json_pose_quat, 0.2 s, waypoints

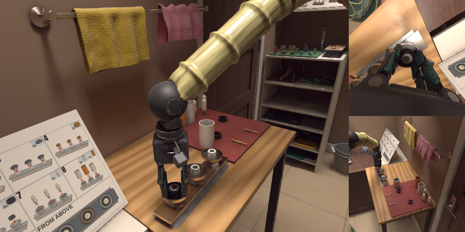R 709 180 914, 0 0 -100, 85 53 0, 36. Camera 444 556 1315, 50 -76 -41, -85 -53 -6
{"arm": {"position": [0.709, 0.180, 0.914], "rotation": [0.001, 0.487, 0.873, 0.001], "gripper": 0.036}}

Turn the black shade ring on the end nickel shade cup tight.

{"arm": {"position": [0.708, 0.179, 0.917], "rotation": [0.001, 0.513, 0.858, 0.001], "gripper": 0.025}}
